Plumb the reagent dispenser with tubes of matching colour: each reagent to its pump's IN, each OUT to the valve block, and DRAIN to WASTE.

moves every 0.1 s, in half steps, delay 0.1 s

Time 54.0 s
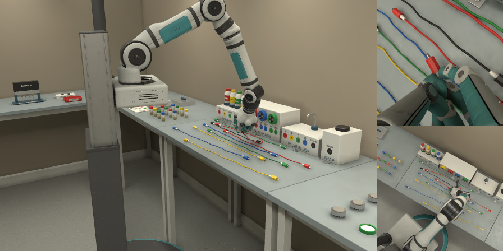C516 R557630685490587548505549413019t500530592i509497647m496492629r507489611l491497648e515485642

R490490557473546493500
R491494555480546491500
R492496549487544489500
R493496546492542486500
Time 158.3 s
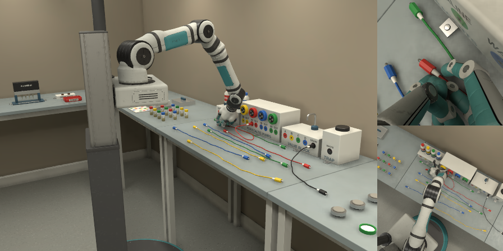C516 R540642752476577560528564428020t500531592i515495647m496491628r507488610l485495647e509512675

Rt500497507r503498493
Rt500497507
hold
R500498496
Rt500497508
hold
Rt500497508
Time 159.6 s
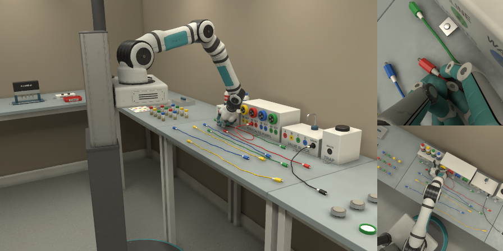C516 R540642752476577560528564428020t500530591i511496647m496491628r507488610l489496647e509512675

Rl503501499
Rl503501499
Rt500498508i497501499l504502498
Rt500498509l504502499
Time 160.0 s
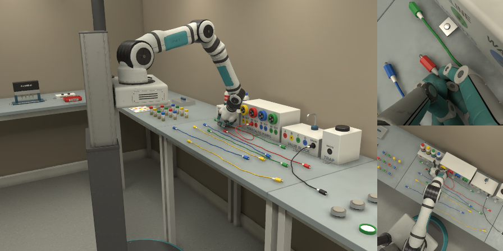C516 R540642752476577560528564428020t500530591i509497647m496491628r507488610l491497647e509512675

Ri496501498
Ri495501498l504501499
Ri494502497
Rt500497507l504501498
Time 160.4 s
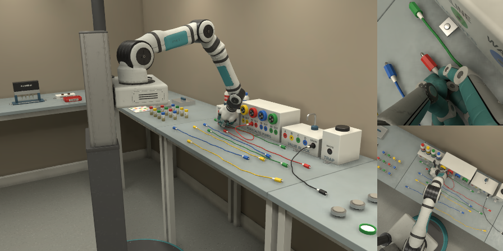C516 R540642752476577560528564428020t500531592i508497647m496491628r507488610l492498647e509512675

R495498503500496500500t500497507m495497494l503501498
R488498507500490500500i495501497l501500499
R477498516500486500500i496500497l500499499
R464496529500482500500i496499498l499498500
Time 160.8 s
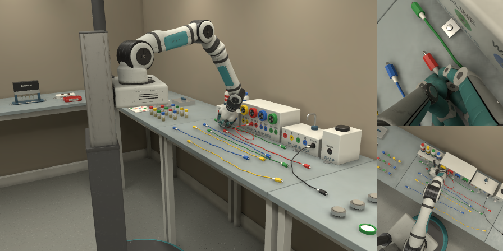C516 R538642754473577558532564430020t500531591i507498647m496491628r507488610l492498647e508513676

R454496539502478499500t500497508i497499498l500497499
R451496543502480499500i498499499l502497499
R452498545500482500500t500498508i500501500l504498498
R449498544500486500500i501501500l505500498
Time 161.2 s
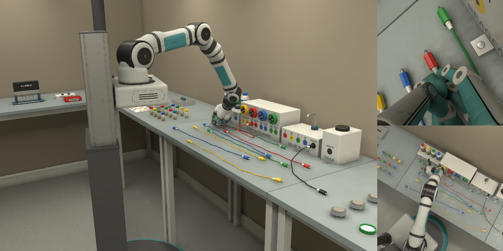C516 R528642763465577553542564436020t500530591i507496646m496491628r507488610l491496647e504516682

R451498543500490500500t500497507i501501500r503498493l504501499
R453496542500492500500l503503499
R454496539l501502500
R454496537
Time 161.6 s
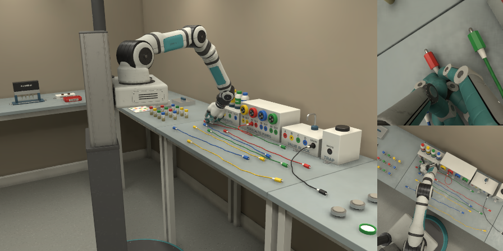C516 R518642772462577551546564438020t500530591i508497646m496491628r507488610l493497647e499518687

R459498533l500501500
R467498527t500498508
R480498517t500498508
R490496506t500498508l500500499
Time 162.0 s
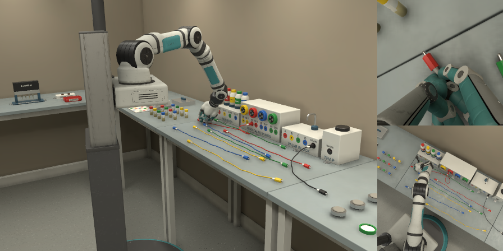C516 R511642779462577551546564438020t500531593i508497646m496491628r507488610l492498647e495519690

Rl500499500
hold
Rt500497506
Rr503498493
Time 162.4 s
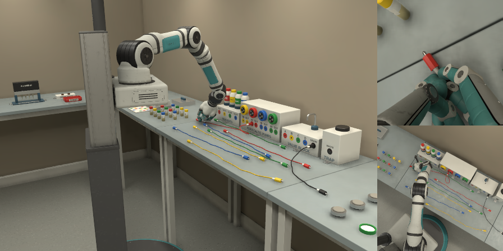C516 R511642779462577551546564438020t500531591i508497646m496491628r507488610l492497647e494519690

Ri504499500l496499500
hold
hold
Rt500497508i504499500l496499500
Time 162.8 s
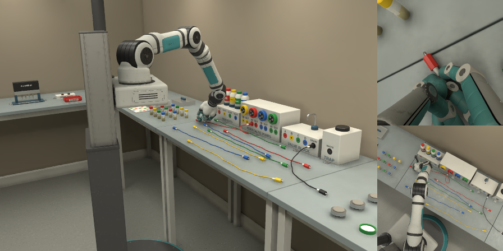C516 R511642779462577551546564438020t500530591i511496646m496491628r507488610l489497647e494519690

Rt500498508i504499500l496499500
Rt500498508
hold
hold
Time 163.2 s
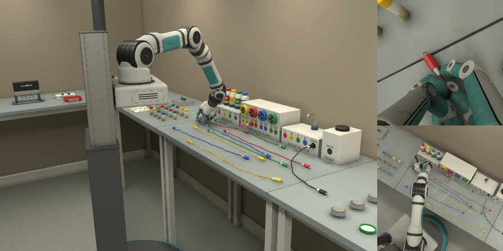C516 R511642779462577551546564438020t500531591i515495646m496491628r507488611l485495647e494519690

Rt500497506
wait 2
R504478491503500501500t500497509m491491483r505495483
R509456476503502501500
R521444446502506499500r505495483
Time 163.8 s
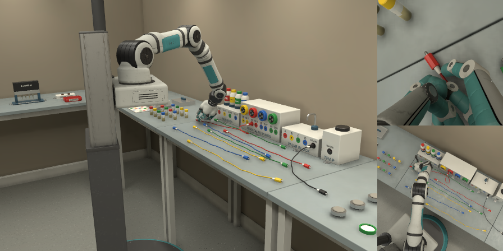C516 R512638777462576552545565439021t500531592i515495646m496490627r507488609l485495647e495514689

R529448415500510500500m491492483
R538460391499514503500t500497508
R537478382498518504500
R530498398497516502500
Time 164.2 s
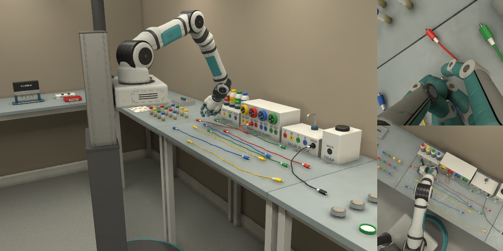C516 R520630756467576556538565434021t500531590i515495646m496490626r507488609l485495647e500498679

R519516426497510499500
R505528465499502498500
R493530497501498497500
R492518507
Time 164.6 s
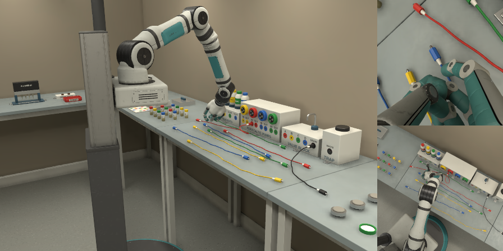C516 R522635747469577557536564432021t500531591i515495646m496490626r508487609l485495647e503499676

hold
hold
hold
R499498498
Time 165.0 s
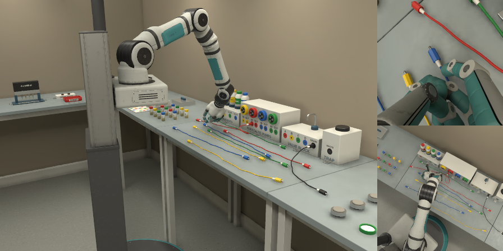C516 R521635748470577557536564433021t500531590i515495646m496490626r507488609l485495647e503500676

R498502504t500497507m494497493r503498493
R493508511
R487514517500498500500m494497493r503498493
R484520521t500497508m494497494r503498493
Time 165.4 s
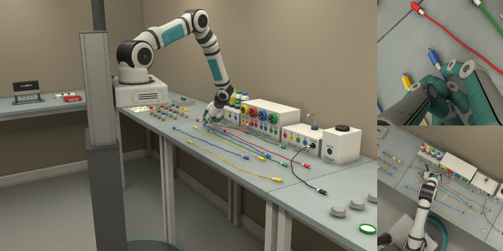C516 R520637750469577556537564433020t500530590i515495646m496491627r507488610l485495647e502502678

R488522519
R492520510t500497508
R497512502t500498509r503498493
hold
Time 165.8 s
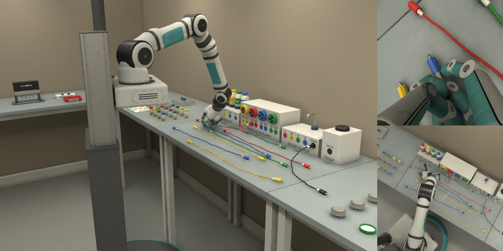C516 R519642753469577556537564433020t500530592i515495646m496491628r507488610l485495647e502506680

hold
Rr503498493
Rt500497507m495497494r503498493
Rt500497507i496501500l504501500
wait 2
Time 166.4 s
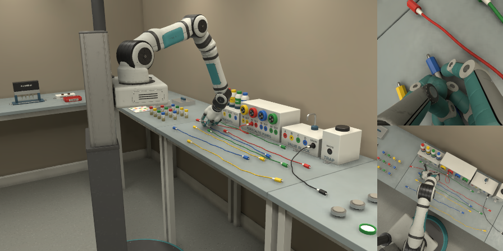C516 R519642753469577556537564433020t500531591i514496646m496491628r507488610l486496647e502506680

Ri496501500l504501500
Rt500497508i496501500l504501500
hold
Ri497501499l503501499
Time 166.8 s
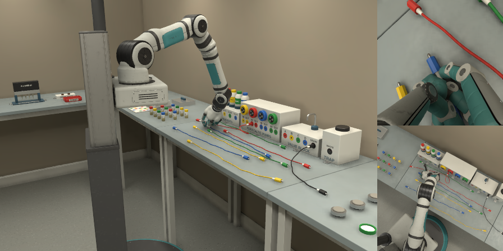C516 R519642753469577556537564433020t500530592i510497647m496491628r507488610l490497647e502506680

Ri496501500l505501499
R497498499t500497507l505501498
Rt500497507l506501498
Ri494501497r503498493l507501496
